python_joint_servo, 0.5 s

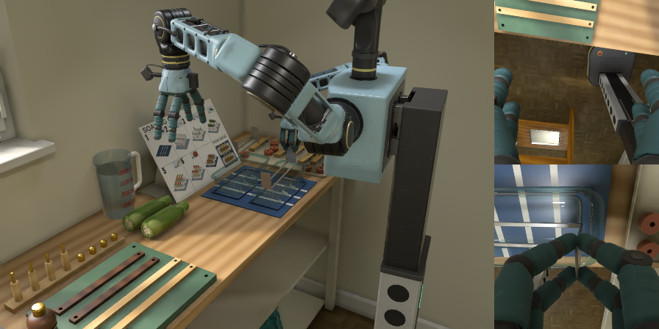R joints 82 87 -97 121 -98 77 -49, 370 -358 152, -1 0 -100, -9 -100 0, 0, tips 19 -6 131, 19 7 131, -19 7 130, -19 -6 131. L joints -4 125 26 104 129 -99 117, 385 339 465, 0 0 -100, 0 -100 0, 112, tips 19 66 131, 19 -66 131, -19 -66 131, -19 66 131. Torso joints 827. Base. Camera -187 1199 824, 39 -82 -41, -91 -42 -2
right.servo_j([1.425, 1.510, -1.694, 2.116, -1.715, 1.351, -0.854])
right.gripper.move(0.000)
right.move_thumb(0.019, -0.006, 0.131)
right.move_index(0.019, 0.007, 0.131)
right.move_middle(-0.019, 0.007, 0.130)
right.move_ring(-0.019, -0.006, 0.131)
left.servo_j([-0.068, 2.181, 0.461, 1.810, 2.260, -1.730, 2.036])
left.gripper.move(0.112)
left.move_thumb(0.019, 0.066, 0.131)
left.move_index(0.019, -0.066, 0.131)
left.move_middle(-0.019, -0.066, 0.131)
left.move_ring(-0.019, 0.066, 0.131)
torso.move(0.827)
base.move(0.000, 0.000, 0.000)

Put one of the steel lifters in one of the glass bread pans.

right.servo_j([1.306, 1.412, -1.766, 2.046, -1.875, 1.232, -0.771])
right.move_thumb(0.019, 0.020, 0.115)
right.move_index(0.019, -0.031, 0.101)
right.move_middle(-0.019, -0.029, 0.102)
right.move_ring(-0.019, 0.031, 0.101)
